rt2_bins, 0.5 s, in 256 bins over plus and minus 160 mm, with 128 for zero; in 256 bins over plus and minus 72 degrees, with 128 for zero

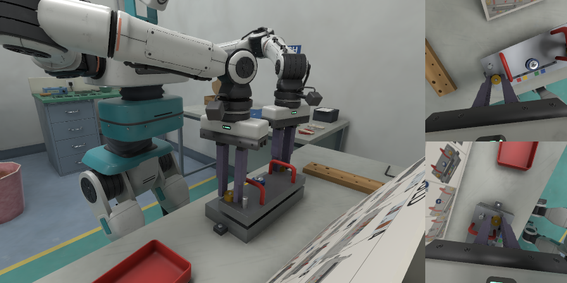R 488 -150 81, 0 0 -100, -100 0 0, 27. L 530 54 81, 0 0 -100, -43 -90 0, 26. Base. Camera 699 -528 344, -53 78 -32, 82 57 1

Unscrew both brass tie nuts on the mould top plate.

0 128 128 128 128 128 234 255 129 129 128 128 128 234 255 128 128 128
